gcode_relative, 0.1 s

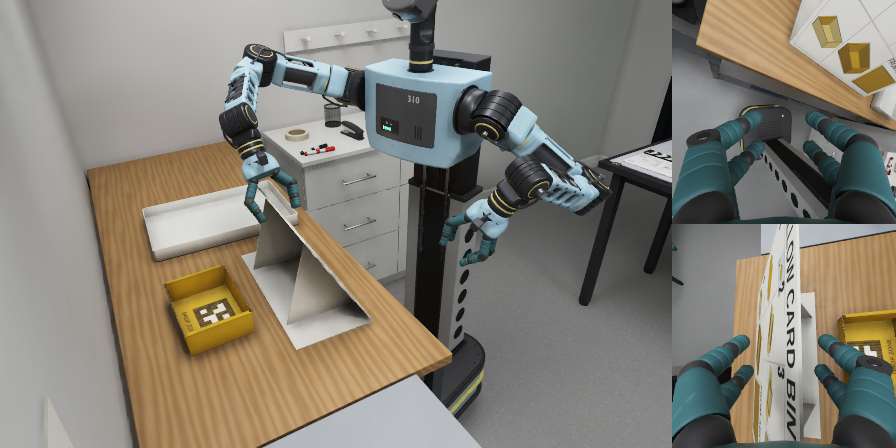R 524 -43 238, 3 54 -84, 94 -31 -17, 69, tips 19 -43 131, 19 43 131, -19 43 131, -19 -43 131. L 301 301 169, 21 -49 -85, 1 -87 50, 43, tips 18 30 131, 19 -30 131, -19 -30 131, -19 30 131. Base. Camera 1099 745 753, -60 -62 -50, -70 71 -4

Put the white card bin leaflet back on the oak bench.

T1 G91 G1 X0.1 Y-3.3 Z6.1 A0.0 B0.0 C0.0 S69.6
T2 G91 G1 X0.0 Y0.0 Z0.0 A0.0 B0.0 C0.0 S43.1
